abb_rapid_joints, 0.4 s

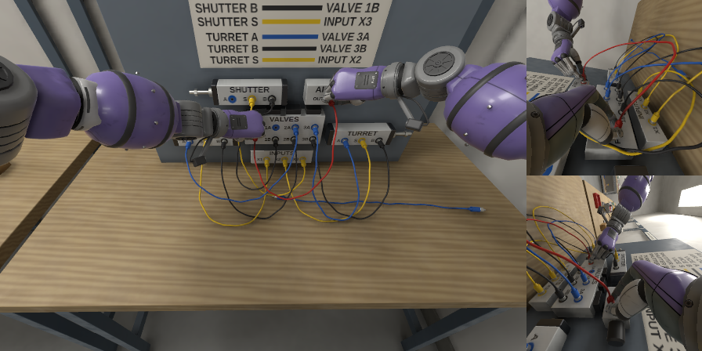R joints 97 44 -67 71 117 -39 -100, 700 -167 254, 76 16 -63, -4 98 20, 0, tips 16 35 124, 16 56 125, 7 45 62, -10 43 56. L joints 121 20 -134 66 52 17 6, 700 21 151, 71 -16 -69, 2 98 -21, 1, tips 17 -34 125, 17 -56 126, 7 -45 63, -10 -43 56. Torso joints 441. Base. Head 0 45. Camera 159 0 528, 71 0 -70, 0 -100 0
T_ROB_R: MoveAbsJ [97.3,44.2,-66.8,71.0,117.1,-39.3,-100.4], vmax, fine, tool0;
T_ROB_R: g_MoveTo 0.3;
T_ROB_R: Set_thumb [16.3,35.2,124.0];
T_ROB_R: Set_index [16.1,56.4,124.6];
T_ROB_R: Set_middle [6.6,44.6,62.5];
T_ROB_R: Set_ring [-10.2,43.4,55.9];
T_ROB_L: MoveAbsJ [121.5,19.8,-133.6,65.8,51.7,17.0,6.1], vmax, fine, tool0;
T_ROB_L: g_MoveTo 0.8;
T_ROB_L: Set_thumb [16.5,-34.4,124.6];
T_ROB_L: Set_index [16.5,-55.5,125.7];
T_ROB_L: Set_middle [6.8,-44.9,62.6];
T_ROB_L: Set_ring [-9.8,-42.9,56.0];
Set_torso [441.2];
Set_base [0.0,0.0,0.0];
Set_head [0.0,44.7];

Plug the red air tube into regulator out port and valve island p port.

T_ROB_R: MoveAbsJ [97.5,42.2,-66.1,67.2,117.6,-40.1,-102.5], vmax, fine, tool0;
T_ROB_R: g_MoveTo 0.0;
T_ROB_R: Set_thumb [19.2,65.3,109.9];
T_ROB_R: Set_index [22.1,28.7,109.9];
T_ROB_R: Set_middle [6.5,44.6,62.3];
T_ROB_R: Set_ring [-10.2,43.5,55.8];
T_ROB_L: MoveAbsJ [120.7,18.2,-134.3,61.7,48.4,18.6,10.8], vmax, fine, tool0;
T_ROB_L: g_MoveTo 0.5;
T_ROB_L: Set_thumb [18.0,-65.9,110.6];
T_ROB_L: Set_index [22.5,-24.8,108.8];
T_ROB_L: Set_middle [6.7,-44.9,63.1];
T_ROB_L: Set_ring [-9.8,-42.9,55.9];
